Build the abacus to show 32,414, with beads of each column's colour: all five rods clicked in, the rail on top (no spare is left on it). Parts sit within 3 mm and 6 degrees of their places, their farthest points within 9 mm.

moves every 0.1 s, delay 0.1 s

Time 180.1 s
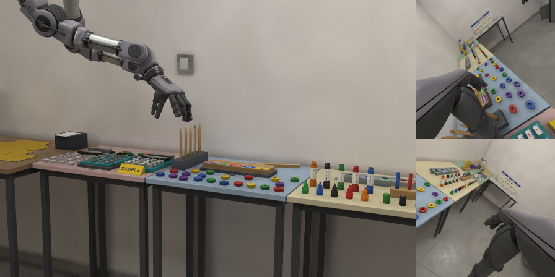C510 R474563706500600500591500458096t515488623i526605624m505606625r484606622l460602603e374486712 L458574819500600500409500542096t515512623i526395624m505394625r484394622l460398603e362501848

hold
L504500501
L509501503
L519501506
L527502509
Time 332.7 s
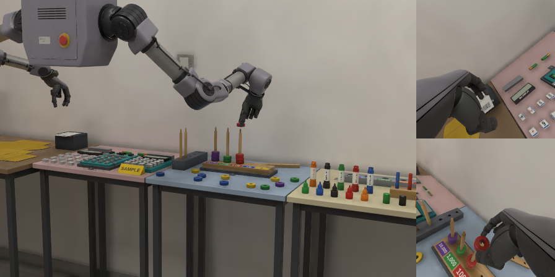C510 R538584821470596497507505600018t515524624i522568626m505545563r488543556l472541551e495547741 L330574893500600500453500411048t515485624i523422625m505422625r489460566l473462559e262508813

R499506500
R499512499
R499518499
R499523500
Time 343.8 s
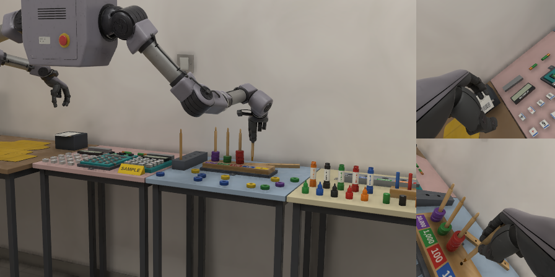C510 R549600814500597523499477597004t515537624i521557625m505555625r488543555l472540550e493551724 L330574893500600500453500412048t515485624i523422625m505422625r489460566l473462559e262508813

R501510499
R500509500
R500507501
R500506500
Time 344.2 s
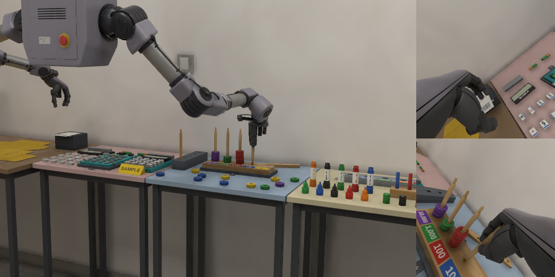C510 R549604814500597523499477597004t515537624i521557625m505555625r488543555l472540550e493552725 L330574893500600500453500412048t515485624i523422625m505422625r489460566l473462559e262508813

R500503500
hold
hold
R500505500
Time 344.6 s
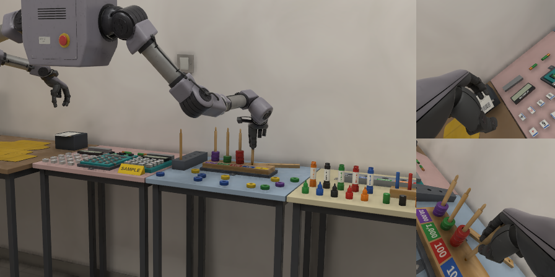C510 R549606814500597523499477597004t515537624i521557625m505555625r488543555l472540550e492552725 L330574893500600500453500411048t515485624i523422625m505422625r489460566l473462559e262508813

R500511499
R499515497
R497516496
R495518493i499492497
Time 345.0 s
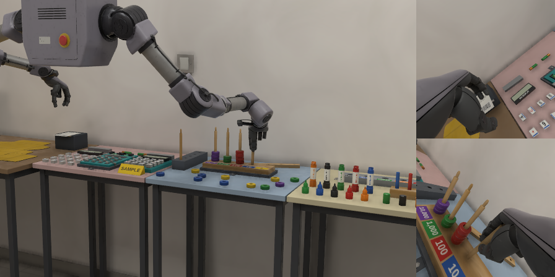C510 R549609814500597524499476597003t516538623i521557626m505555625r488543555l472540550e492552726 L331574893500600500453500412048t515485624i523422625m505422625r489460566l473462559e262508813

R494520493
R495518493i499492497
hold
R494517494
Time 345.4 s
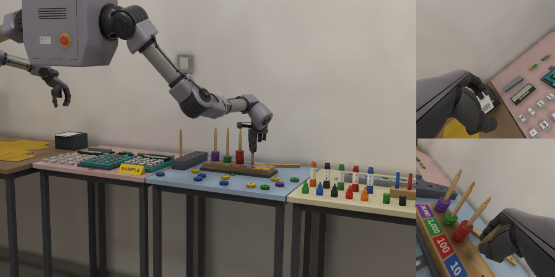C510 R549610813500597525499475597002t516539623i522559626m505553624r488543555l472540550e491553725 L331574893500600500453500411048t515485624i523422625m505422625r489460566l473462559e262509813

hold
R495516494
R496511496
R497506498
R498500500
R500496502
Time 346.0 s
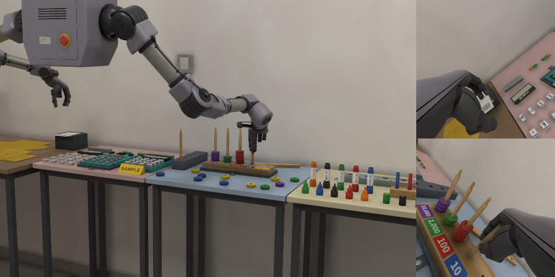C510 R549610813500597524499476597002t516539623i522559626m505554624r488543555l472540550e492553726 L331574893500600500453500411048t515485624i523422625m505422625r489460566l473462559e262509813

R500496502
R500496502
hold
hold
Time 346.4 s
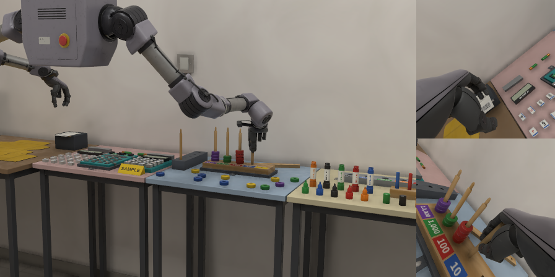C510 R549609813500597523499477597002t516539623i521559626m505554625r488543555l472540550e492552727 L330574893500600500453500412048t515485624i523422625m505422625r489460566l473462559e262508813

hold
R501500501
R501501501t501506498i500494498m500497499
R500501501t500502499i500498499m500499499
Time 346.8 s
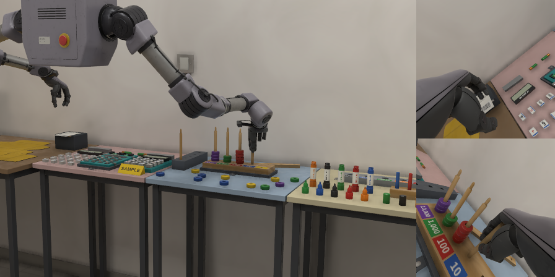C510 R549609814500597523499477597002t516539623i521559626m505553625r488543555l472540550e492552727 L330574893500600500453500412048t515485624i523422625m505422625r489460566l473462559e262508813

Rt500499500i500501500m500501500
hold
R499498500t500499500i500501500m500501500
R499493500t500499500i500501500m500502500
R499486500t500497500i500503500m500504500
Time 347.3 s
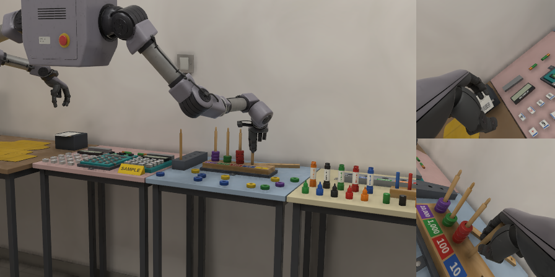C510 R549609814500597524499476597006t516537624i522561626m505555625r488543555l472540550e492552726 L331574893500600500453500412048t515485624i523422625m505422625r489460566l473462559e262508813

R500474500t500493500i501506500m500510500r500499503l500499503
R501463500t499487500i501508499m500515499r500499505l500499504
R501456500t499490500m500511500r500499505l500499504
R500458500t500495501i500503500m500505501r500499506l500499505
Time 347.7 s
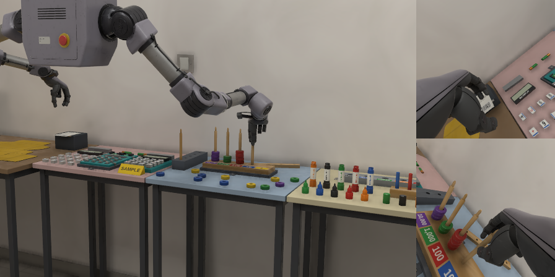C510 R549597814500597523499477597025t515527624i522567625m505567624r488542559l473539554e495549721 L330574893500600500453500411048t515485624i523422625m505422625r489460566l473462559e262508813

R500468500m500500501r500499505l500499504
R500479500r500499505l500499504
R500491500
hold
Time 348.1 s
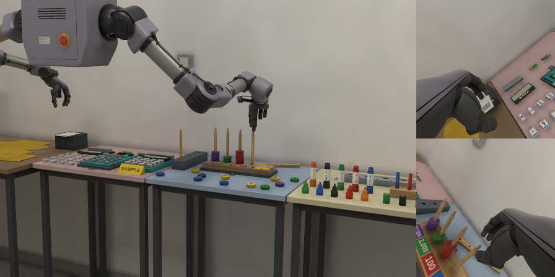C510 R549585814500597523499477597030t515525625i522569626m505569625r489540565l473538559e498547718 L331574893500600500453500412048t515485624i523422625m505422625r489460566l473462559e262508813

hold
R500500500
hold
Rt499496500i500505501m500496498
Rt499485501i501517502m500483486
Rt500472501i503528501m500476469
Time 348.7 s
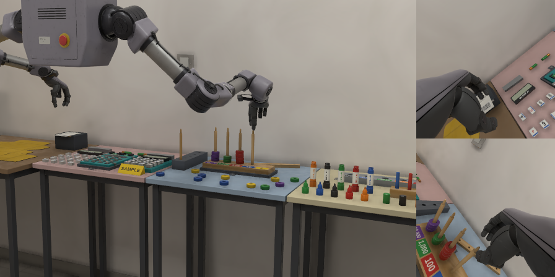C510 R549584814500597523499477597031t515523625i523572626m505567624r489540566l473538559e498547718 L330574893500600500453500412048t515485624i523422625m505422625r489460566l473462559e262508813

Rt501469498i503528498m500479460
Rt501477497i502519497m500492468
Rt500489497m500499480
Rm500500491
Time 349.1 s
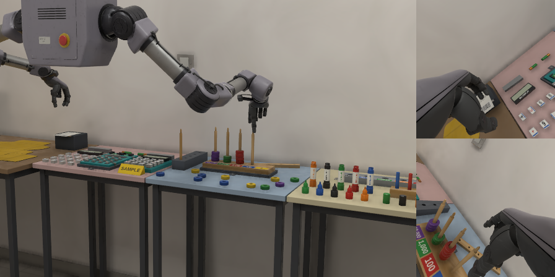C510 R549584814500597523499477597068t515490624i526602626m505544581r489540566l473538559e498547718 L330574893500600500453500411048t515485624i523422625m505422625r489460566l473462559e262508813

Rm500500495
R500500499500501500500t500502501i500496501
R497500493500504502500t500506501i499492501m500500499
R494500486499509503500t500510501i499490501
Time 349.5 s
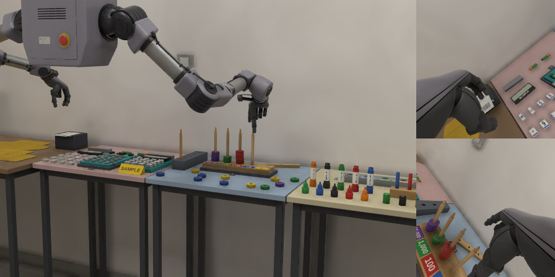C510 R549584814500597523499477597071t515488623i526604625m505544574r489540566l473538559e498547718 L330574893500600500453500411048t515485624i523422625m505422625r489460566l473462559e262508813

R491501477499513505500t500512501i499490500
R488501472499517506500t500511501i499490500
R486502471498518507500t500507500i499490499
R484504474499518508500i499489500
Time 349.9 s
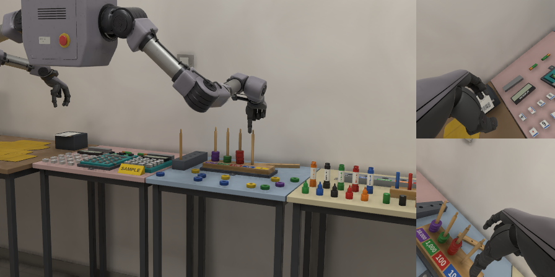C510 R544585803497598522522479595048t515503627i524589626m505544574r489540566l473538559e497543700 L331574893500600500453500412048t515485624i523422625m505422625r489460566l473462559e262508813

R481508478499519508500t500501498i499489500
R478513481499518507500t500504499i500495500
R474519487499518507500t500508500i500496500
R471525491498519508500t500510500
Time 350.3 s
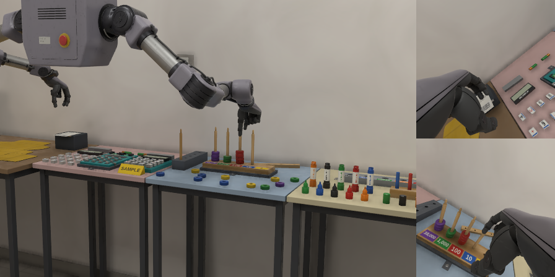C510 R536589794493597521547484587039t515506624i523578626m505544574r489540566l473538559e491543689 L331574893500600500453500412048t515485624i523422625m505422625r489460566l473462559e262508813

R468531496498519508500t500501500i500497500
R467533498498518507500t500504500i499493499m500500498r500500499l500500499
R465535499498519507500t499500500i500499500m500500501r500499500l500500501
R465535499498519507500t500504500i500502500m500500501r500500501
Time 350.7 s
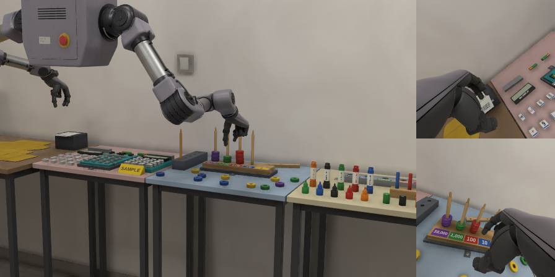C510 R523601793488597522570493571031t515512624i523573625m505544573r489540566l473538559e470559693 L330574893500600500453500411048t515485624i523422625m505422625r489460566l473462559e262508813

R465536499498518507500t500501500i500502500m500500501r500500501l500500501
R465536498498517507500t500504500i500502500
R465537495499514505500
R466535492499510504500t500502500
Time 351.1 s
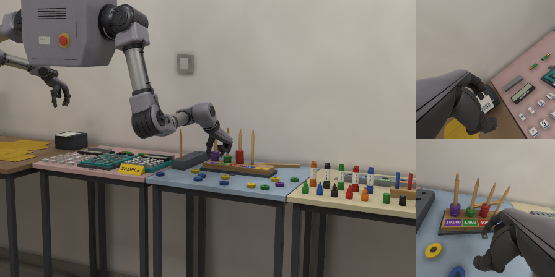C510 R508616792484596523586502550029t515515624i523575625m505544574r489540567l473538560e446569700 L330574893500600500453500411048t515485624i523422625m505422625r489460566l473462559e262508813

R473528491499506502500
R483518493
R493509497
R499503499
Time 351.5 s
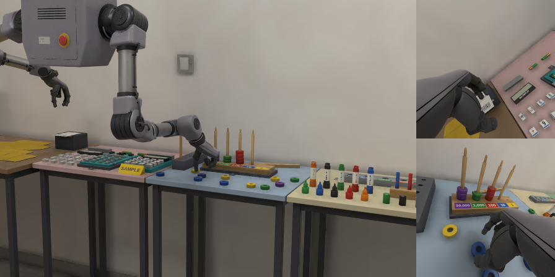C510 R498626789483596524590505544028t515517624i523576625m505544574r489540567l473538560e436569701 L330574893500600500453500411048t515485624i523422625m505422625r489460566l473462559e262508813

hold
hold
hold
R500504500t500502500i500499500
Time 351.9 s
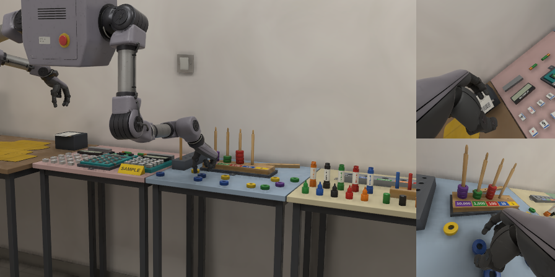C510 R498627789483596523590505544028t515517624i523576625m505544574r489540567l473538560e436569701 L330574893500600500453500411048t515485624i523422625m505422625r489460566l473462559e262508813

R500509501t500503500i500498500r500500499l500500499
R500512501t500509499i499492499m500500498r500500498l500500498
R500511500t500502500i500498500m500499500r500500499l500499500
R500506500t500503500i500497500m500500501l500500501
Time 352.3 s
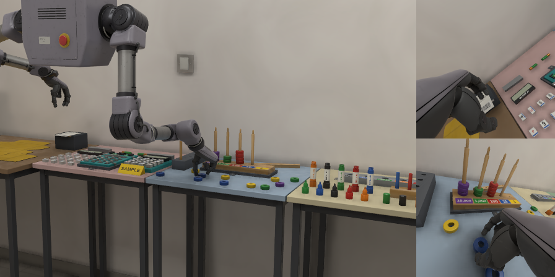C510 R498631789483596523590505544020t515522624i523571625m505543573r489540565l473538559e436570702 L330574893500600500453500411048t515485624i523422625m505422625r489460566l473462559e262508813

R500502500501500500500t500503501i500497501m500500501r500500501l500500501
hold
Rt500504500i500496500
R500499500t500505499i499495499m500500499
R500494500t501511497i499489497m500500497r500500497l500500498
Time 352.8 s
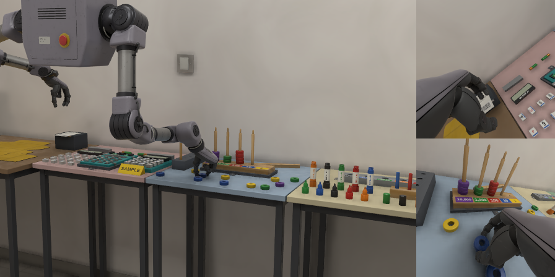C510 R498631789483596524590504544018t515524625i522570626m505543574r489540566l473538560e436570702 L330574893500600500453500412048t515485624i523422625m505422625r489460566l473462559e262508813

R502487501500498500500t502517495i499483495
R507476503500496500500m500500497r500500497l500500497
R515467507500494500500t502518495i498482494m500500497r500500497
R525462512500493500500m500500497r500500497l500500498
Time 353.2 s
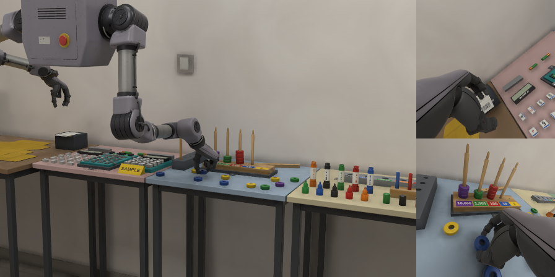C510 R500624790483596524588504547015t514526624i522569626m505544571r489540563l473538557e441569700 L330574893500600500453500412048t515485624i523422625m505422625r489460566l473462559e262508813

R532463515500492500500t503517496m500500497l500500498
R535463516500492500500m500500497r500501497l500500498
R534464516500492501500
R534463517500492500500m500500497r500501497l500501498
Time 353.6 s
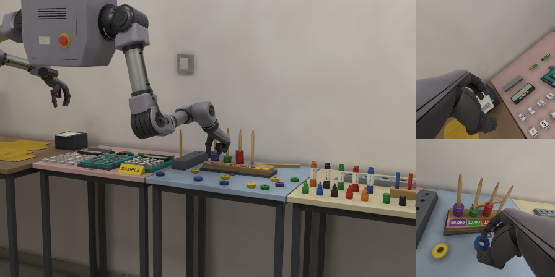C510 R512609796480596522582504557015t513525624i522568625m505544567r489541559l473538555e462566702 L331574893500600500453500412048t515485624i523422625m505422625r489460566l473462559e262508813

R535463517500492500500
R535464516500493500500
R536464517500493500500t504518495m500501498r500501499l500501498
R538467518500493500500
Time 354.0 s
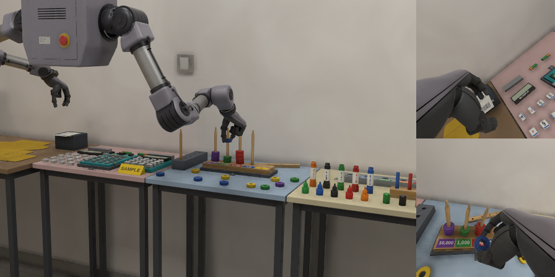C510 R527593803477596519575505566015t514525624i522568625m505544565r488541557l473539553e481558708 L330574893500600500453500412048t515485624i523422625m505422625r489460566l473462559e262508813

R540473519500494500500
R541483519500496500500
R538492519500497500500
R528498514
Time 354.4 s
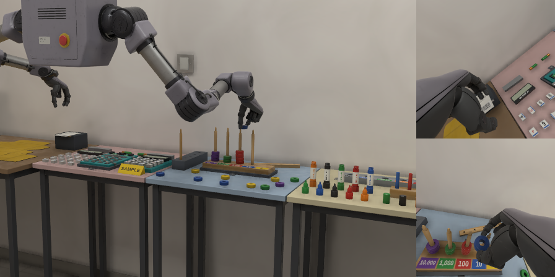C510 R544584810475595517570505571016t514525624i522568625m505545563r488542556l472539551e492552721 L331574893500600500453500411048t515485624i523422625m505422625r489460566l473462559e262508813

R518501509
R508502504
hold
hold
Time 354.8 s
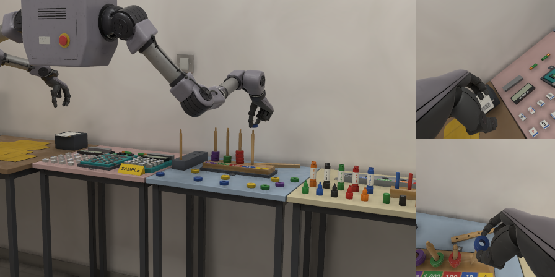C510 R550584814475595517569505572016t514525624i522568625m505545563r488542556l472539551e493551727 L330574893500600500453500411048t515485624i523422625m505422625r489460566l473462559e262508813

hold
hold
R500506499
R499512499
R499519499
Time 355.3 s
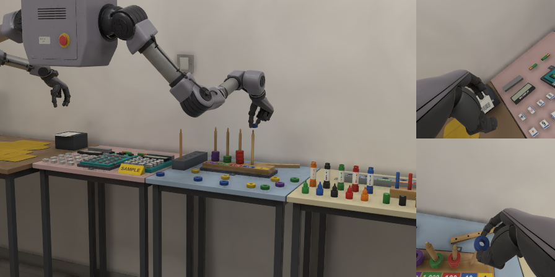C510 R550585814476595517569505572016t514525624i522568625m505545563r488542556l472539551e492552727 L331574893500600500453500411048t515485624i523422625m505422625r489460566l473462559e262508813

R499523499
R500529500
R500533500
R500541500
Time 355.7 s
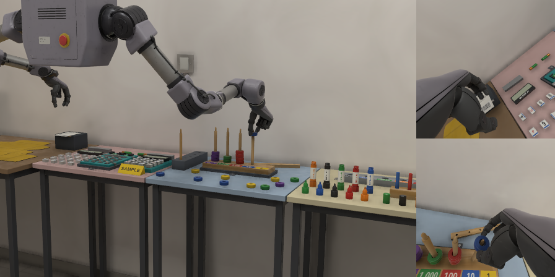C510 R550594813475595517569505572016t514525624i522568625m505545563r488542556l472539551e490554728 L330574893500600500453500411048t515485624i523422625m505422625r489460566l473462559e262508813

R500548500
R500550500
R500545500500500499500
R500533500t504518495r500501499l500501499
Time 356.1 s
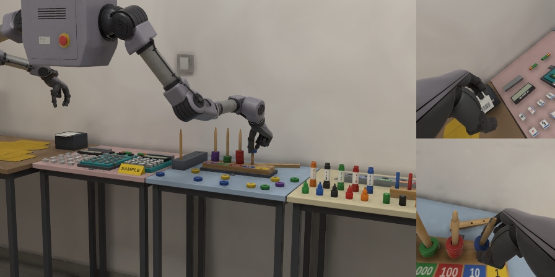C510 R550613813475595517569505572016t514525624i522568625m505545563r488542556l472539551e486557733 L330574893500600500453500411048t515485624i523422625m505422625r489460566l473462559e262508813

R500521500t504514497i499487497
R501509500t501505499i499496499r500500501l500501500
R500503500t499500500i500501500r500499501l500499501
R500501500t499499500
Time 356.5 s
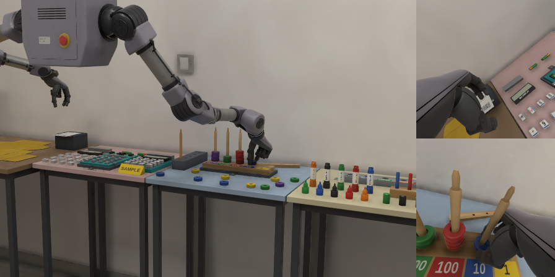C510 R550623813476596517569505572017t515525624i522569626m505545563r488543556l472540551e484557737 L330574893500600500453500411048t515485624i523422625m505422625r489460566l473462559e262508813

hold
Rt500499500i500500499
Rt500497500i500502500
R500499500t500499500i500501500
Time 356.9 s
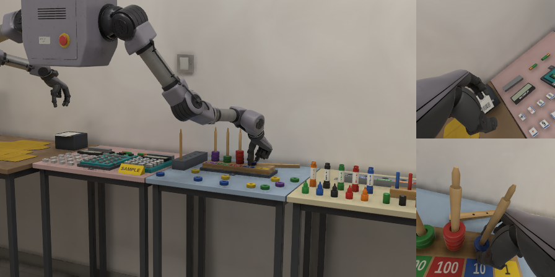C510 R550623813476596517569505572020t514523624i523570625m505545563r488542557l472539552e484557737 L330574893500600500453500411048t515485624i523422625m505422625r489460566l473462559e262508813

R503495497t500495499i500504500m500500501r500500501l500500501
R508490494t501493500i501507500m500499505r500499505l500499504
R515482488t501490500i501511500m500500506l500499505
R519476485t501491500i501509500m500500506r500499506l500499505
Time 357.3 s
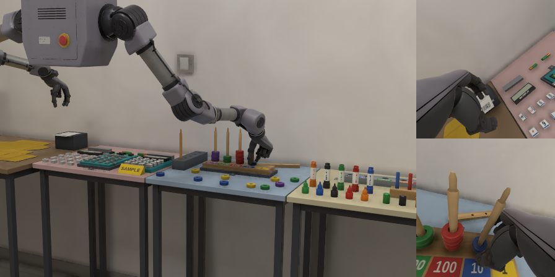C510 R552620812476596517569505572028t515517624i523576625m505544566r488541559l473538554e486556734 L330574893500600500453500412048t515485624i523422625m505422625r489460566l473462559e262508813

R517479487m500500506r500499505l500499504
R511486491m500499505
R505493496
Rr500500501l500500501
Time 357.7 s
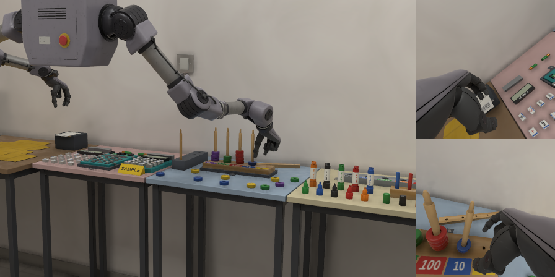C510 R558613807476596517569505572038t515510624i524583625m505543573r489540565l473537559e490553730 L331574893500600500453500412048t515485624i523422625m505422625r489460566l473462559e262508813

hold
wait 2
Rt500498501i500504501m500500505
Rt500491501i501510501m500505523
Rt500484500i502518500m500529544
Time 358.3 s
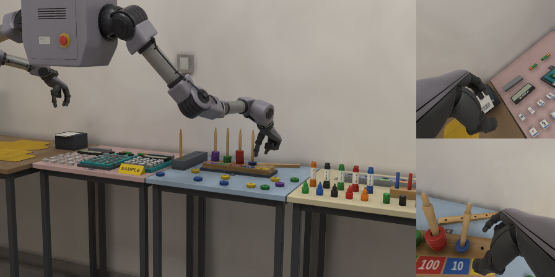C510 R558612807476596517569505572040t515509624i524584625m505543575r489540566l473537560e491553731 L330574893500600500453500412048t515485624i523422625m505422625r489460566l473462559e262508813

Rt500482499i502517499m500552544
Rt500487498i501510499m500556527
Ri500504499m500535507
Ri500502499m500517500
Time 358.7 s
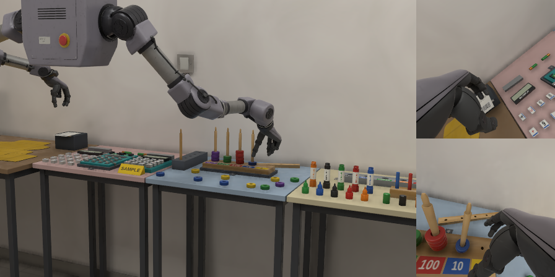C510 R558612807476596517569505572096t515489623i526604625m505596626r489540566l473537560e491553731 L330574893500600500453500411048t515485624i523422625m505422625r489460566l473462559e262508813

hold
hold
hold
R500493500500498499500t500507501i500499500m500498500
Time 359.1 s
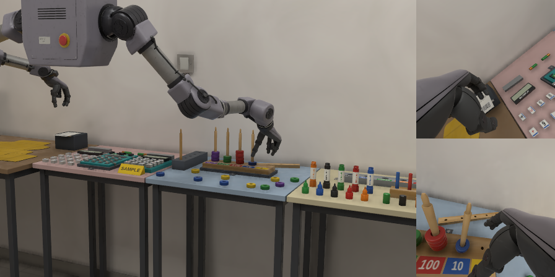C510 R558612807476596517569505572096t515488623i526602626m505606625r489540566l473537560e491553731 L330574893500600500453500411048t515485624i523422625m505422625r489460566l473462559e262508813

R500484500501495499500t500510502i500497500m500494500
R500469500502491498500t500512501i499494500m500491500
R499457500503488496500t500511500i500494499m500489500
R495451501504485495500t500511500m500489500
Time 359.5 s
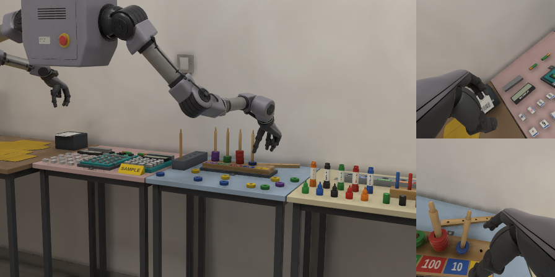C510 R558603807477596517563501578083t515499625i525595627m505599625r489540566l473537560e494551725 L330574893500600500453500412048t515485624i523422625m505422625r489460566l473462559e262508813

R488455502505483495500t500510500i500495499m500489500
R479463505505482495500t500510500i499493499m500489500
R471473506505482495500t500511500i499491500m500489500
R463483508505482496500t500511500i499490500m500489500
